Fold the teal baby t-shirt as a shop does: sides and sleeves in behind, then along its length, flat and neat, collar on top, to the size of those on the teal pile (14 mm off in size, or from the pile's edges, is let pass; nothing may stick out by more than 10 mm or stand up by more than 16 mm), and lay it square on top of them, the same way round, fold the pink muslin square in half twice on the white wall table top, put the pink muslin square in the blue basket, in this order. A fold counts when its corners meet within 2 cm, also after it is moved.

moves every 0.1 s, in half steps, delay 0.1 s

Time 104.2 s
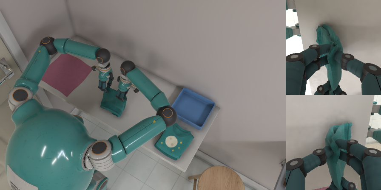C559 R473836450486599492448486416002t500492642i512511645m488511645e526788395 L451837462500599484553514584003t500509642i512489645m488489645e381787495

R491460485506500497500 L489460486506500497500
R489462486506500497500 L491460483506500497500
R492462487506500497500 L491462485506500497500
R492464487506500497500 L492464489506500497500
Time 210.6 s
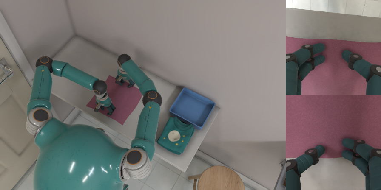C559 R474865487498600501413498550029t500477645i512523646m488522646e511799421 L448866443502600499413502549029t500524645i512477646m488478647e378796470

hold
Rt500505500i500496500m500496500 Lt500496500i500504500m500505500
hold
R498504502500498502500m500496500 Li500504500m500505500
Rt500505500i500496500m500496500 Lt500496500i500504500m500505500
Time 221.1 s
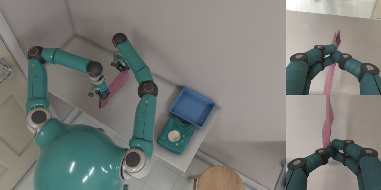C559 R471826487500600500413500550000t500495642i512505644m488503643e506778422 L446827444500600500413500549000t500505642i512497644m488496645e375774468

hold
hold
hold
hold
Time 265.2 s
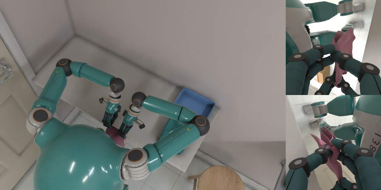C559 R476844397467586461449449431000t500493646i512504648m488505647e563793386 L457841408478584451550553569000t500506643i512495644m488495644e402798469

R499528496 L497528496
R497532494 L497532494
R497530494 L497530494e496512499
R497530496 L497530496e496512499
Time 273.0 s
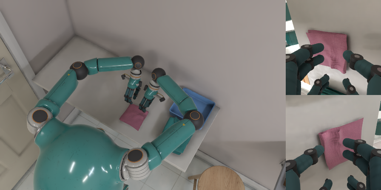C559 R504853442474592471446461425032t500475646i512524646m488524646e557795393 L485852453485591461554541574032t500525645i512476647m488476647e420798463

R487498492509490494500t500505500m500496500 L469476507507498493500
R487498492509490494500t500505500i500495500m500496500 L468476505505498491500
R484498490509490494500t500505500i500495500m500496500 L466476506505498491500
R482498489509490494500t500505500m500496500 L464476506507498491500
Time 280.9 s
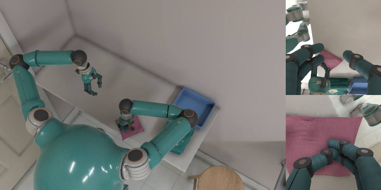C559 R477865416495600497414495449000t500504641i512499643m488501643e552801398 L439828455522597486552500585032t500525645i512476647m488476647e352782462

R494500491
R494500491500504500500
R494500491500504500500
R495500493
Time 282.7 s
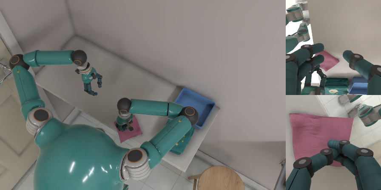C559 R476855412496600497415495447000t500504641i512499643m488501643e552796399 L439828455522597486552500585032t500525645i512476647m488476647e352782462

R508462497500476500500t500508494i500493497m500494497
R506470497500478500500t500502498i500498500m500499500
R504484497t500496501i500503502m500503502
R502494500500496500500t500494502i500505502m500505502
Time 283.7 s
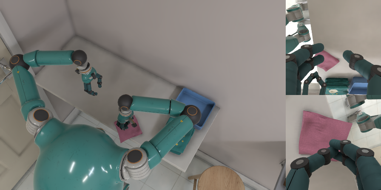C559 R478847411496600497425495434000t500500641i512501645m488504645e554790397 L439828455522597486552500585032t500525645i512476647m488476647e352782462

Rm500505502 B474503491
Ri500506502 B461504486
Rt500495501 B450506483
Rm500500499 B443507481
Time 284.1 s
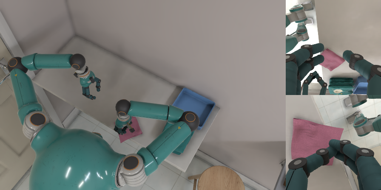C559 R474848402496600497423495436000t500498641i512501645m488508647e550790386 L437828446521597485554501584032t500525645i512476647m488476647e350782456

Ri500507503m500499500 B439508480
Rt500495502 B439508479
Rm500498500 B442508480
R500500502t500491502i500502501m500498500 B448507482
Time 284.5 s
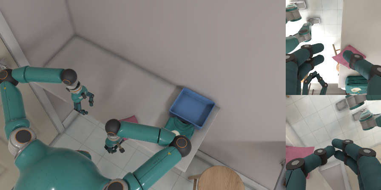C559 R463847377496600497420495441000t500494642i512506647m488508647e538791357 L429828423521597485559500581032t500525645i512476647m488476647e343782439

Rt500494502i500501500m500497500 B458505486
Rt500496502i500499500 B470504490
Rt500498501 B483502494
Rt500499501
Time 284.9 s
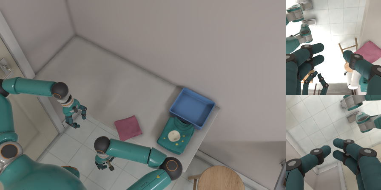C559 R454847359496600498417495444002t500487644i512508648m488506647e528790336 L422827407520597484563500578032t500525645i512476647m488476647e337782426

Rt500501501i500498499
Rt500501501
Rt500502500
Rt500503500i500499500
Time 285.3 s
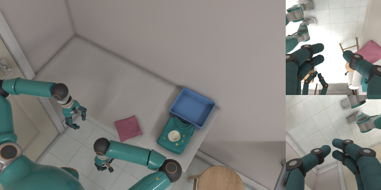C559 R454847358496600497417495445001t500487645i512506647m488505647e528790335 L422828407520597484563500578032t500525645i512476647m488476647e336782426

Rt500503500
Rt500504501i500499500m500499500
Rt500504501
Rt500504501
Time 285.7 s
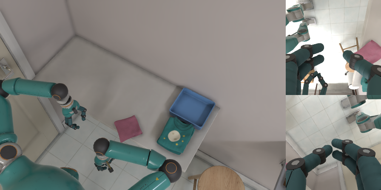C559 R454847358496600497417495445000t500490645i512505647m488505647e528790335 L422828406520597484563500578032t500525645i512476647m488476647e336782425

Rt500510495i500491496m500492496
R503502504t500506496i500494497m500495497
R506504509502498498500t500487501i500514502m500514502
R508506513505498495500t500467503i500538503m500538503
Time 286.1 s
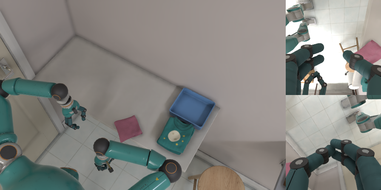C559 R454847358496600497417495445000t500495645i512503646m488503646e528791334 L422828406520597484563500578032t500525645i512476647m488476647e336782425

R509506515507496495500t500461502i500545501m500545501
R509506515507496495500t500464499
R511508516507496495500i500521497m500521497
R511510516509496492500
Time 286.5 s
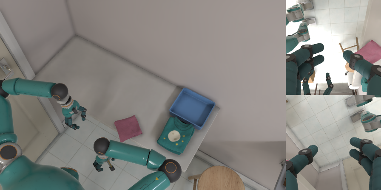C559 R456849362499600502418500442065t500459647i512541648m488542648e527791335 L422828406520597484563500578032t500525645i512476647m488476647e336782425

R511510516511494492500
R509510519512494490500
R511510518512494490500
R511512518514492489500
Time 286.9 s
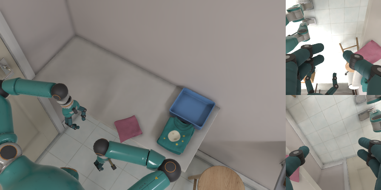C559 R459851366505599509421510440086t500448645i512551647m488551646e527791336 L422828406520597484563500578032t500525645i512476647m488476647e336782425

R511514518516492487500
R511514516516492487500
R511514518516492487500
R511516518518490485500
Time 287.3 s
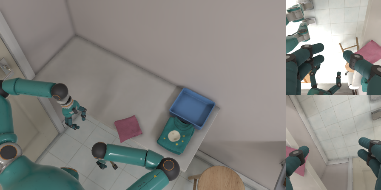C559 R461854370513597521426523437086t500448645i512551646m488551646e526792337 L422828406520597484563500578032t500525645i512476647m488476647e336782425

R511518516520490485500
R511518516522490484500
R511520516522488484500
R509522517521488482500
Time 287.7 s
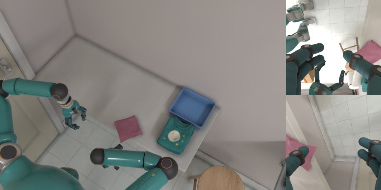C559 R464857374521591536434540437086t500448645i512551646m488551646e525794338 L422828406520597484563500578032t500525645i512476647m488476647e336782425

R511522516521488482500
R511522514523488482500
R508524513523488482500
R506524513523488482500
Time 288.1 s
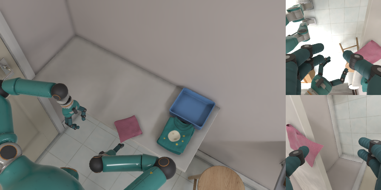C559 R466862378528580552446558439086t500448645i512551646m488551646e523799340 L422828406520597484563500578032t500525645i512476647m488476647e336782425

R508524513523488482500
R508524511523488482500
R508524509521488482500
R506524509521490482500e484524511
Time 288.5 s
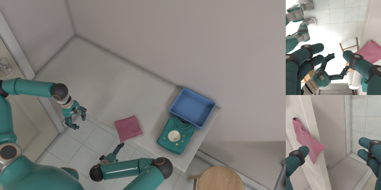C559 R468867381533566568460575447086t500448645i512551646m488551646e520805341 L422828406520597484563500578032t500525645i512476647m488476647e336782425

R505526507522490484500e482524511
R503526506520488485500
R503524506518490485500
R503522506518492487500
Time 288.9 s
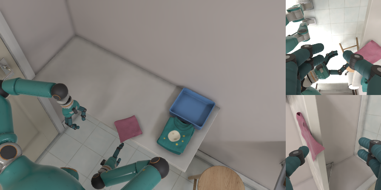C559 R469872383534550580474586457086t500448645i512551646m488551646e517810343 L422828406520597484563500578032t500525645i512476647m488476647e336782425

R503522504516492487500
R503522504514492488500e494532491
R503520504514492489500e499534484
R504518501511494492500e502526486
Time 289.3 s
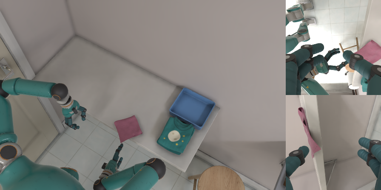C559 R469876384533536587485593467086t500448645i512551646m488551646e514817343 L422827406520597484563500578032t500525645i512476647m488476647e336782425

Re501512494
hold
hold
hold
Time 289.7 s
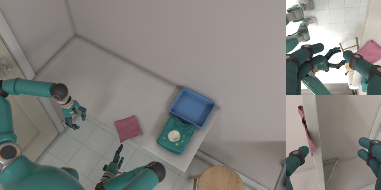C559 R470878385532531590490595471086t500448645i512551646m488551646e514820342 L422828406520597484563500578032t500525645i512476647m488476647e336782425

R499496506t500510500i500492500m500491500e505500495
R500492510498500500500t500515500i500488500m500487500e509500492
R500490514496500501500t500513500i500488500m500487500e512498490
R501490516496500503500i500488500m500487500e511494492
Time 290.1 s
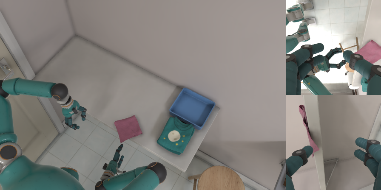C559 R470877386532532589489595470068t500458645i512544646m488543646e515820341 L422828406520597484563500578032t500525645i512476647m488476647e336782425

R501488520496502503500t500502500i500488500m500488500e508486499
R502486522494500501500t500504500i500490500m500495500e507480503
R502484524494500501500t500504500i500495500m500495500
R504482526494500503500t500505500i500497500
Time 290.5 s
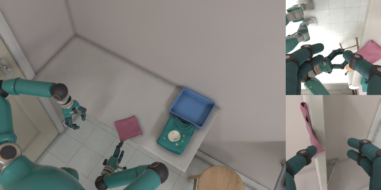C559 R470874391532536588488593466051t500463645i512531647m488532646e517818340 L422828406520597484563500578032t500525645i512476647m488476647e336782425

R504482526494502503500t500505500
R504484526494502503500t500503500i500497500
R504484526494500501500t500513497i500489498m500490498
R506484523494500501500t500504500i500497500m500497500
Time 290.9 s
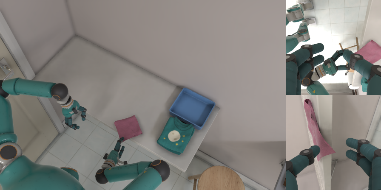C559 R471871396532540586486592463044t500468645i512529647m488530646e518813341 L422828406520597484563500578032t500525645i512476647m488476647e336782425

R506486521496500503500t500500501i500502500m500501500
R505488517496500503500t500495501
R505490515m500503501
R504492512498500500500
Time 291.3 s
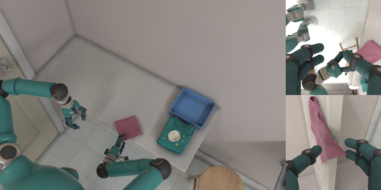C559 R472868400531543585485590460040t500470646i512528646m488528646e519808341 L422828406520597484563500578032t500525645i512476647m488476647e336782425

hold
R500498502
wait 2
R500500502t500504500i500496500m500495500
hold
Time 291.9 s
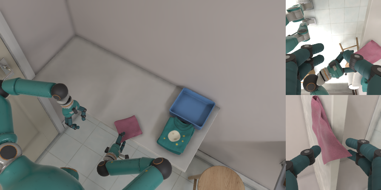C559 R473867401531544584485590459042t500469645i512529646m488529647e520807342 L422828406520597484563500578032t500525645i512476647m488476647e336782425

R503500504t500504500i500496500m500495500
R503500504t500504500i500496500m500495500
R503500504t500504500i500496500m500495500
Rt500504500i500496500m500495500
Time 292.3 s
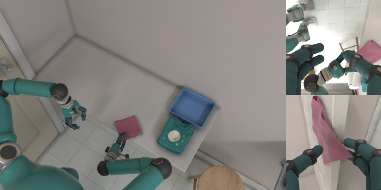C559 R473867402531544584485590459033t500474645i512525646m488524647e520806342 L422828406520597484563500578032t500525645i512476647m488476647e336782425

Rt500504500i500496500m500495500
Rt500504500i500496500m500495500
Rt500504500i500496500m500495500
Rt500504500i500496500m500494499
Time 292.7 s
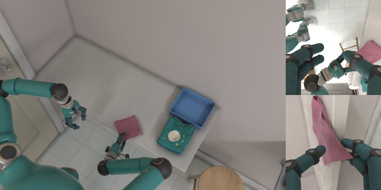C559 R473867402531544584485590459023t500479645i512520646m488518647e520806341 L422828406520597484563500578032t500525645i512476647m488476647e336782425

Rt500504500i500496500m500494499
Rt500504500i500496500m500495500
Rt500504500i500496500m500496500
R500500502t500504500i500496500m500496500
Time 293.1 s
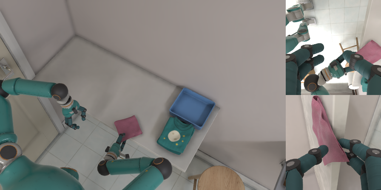C559 R473867402531544584485590459013t500483645i512516646m488512646e520806341 L422828406520597484563500578032t500525645i512476647m488476647e336782425

Rt500504500i500496500m500495500
R500500500t500504500i500496500
Rt500504500i500496500m500496500
Rt500504500i500496500m500495500
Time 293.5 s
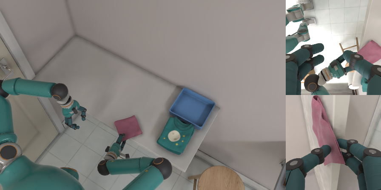C559 R473867403531544584485590459004t500488645i512512646m488507647e520806342 L422828406520597484563500578032t500525645i512476647m488476647e336782425

Rt500505500i500496500m500495500
Rt500506500i500495500m500494500
Rt500502499i500495500
Ri500494500
Ri500493499
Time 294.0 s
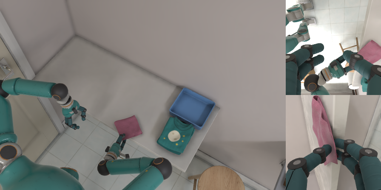C559 R473867402531544584485590459001t500488647i512508648m488505649e520806341 L422828406520597484563500578032t500525645i512476647m488476647e336782425

Rt500504498i500495499
Rt500517492i500489494m500486493
Rt500529484i500481489m500477487
Rt500536477i500475484m500471482
